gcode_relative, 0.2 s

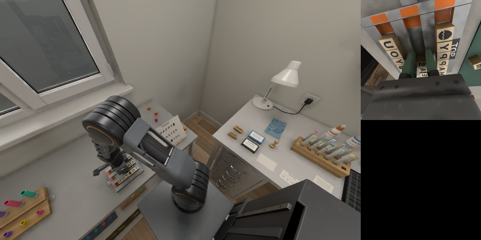R 402 172 34, -1 0 -100, 100 0 -1, 23. Base. Camera -3 113 742, 48 -45 -75, -69 -73 0

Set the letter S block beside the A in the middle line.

G91 G1 X0.3 Y-3.4 Z-0.1 A0.0 B0.0 C0.0 S19.1
